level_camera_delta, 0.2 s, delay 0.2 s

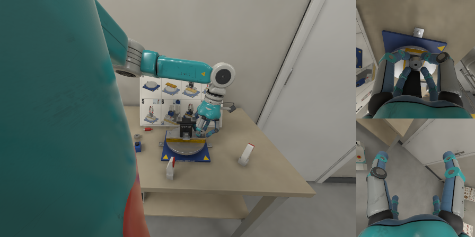R 406 -62 -280, 24 66 71, 97 -13 -20, 126, tips 0 -73 123, 72 0 123, 0 72 123, -72 0 123. L 93 294 361, -18 98 -5, 81 12 -58, 36, tips 0 24 123, 24 0 123, 0 -25 123, -25 0 123. Base. Head 60 33. Camera 370, 0 54 84, 100 0 0

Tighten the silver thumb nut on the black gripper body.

R500500500r500500500 L500500500500499500492t500496500i496500500m500505500r505500500 B500500500 E499500
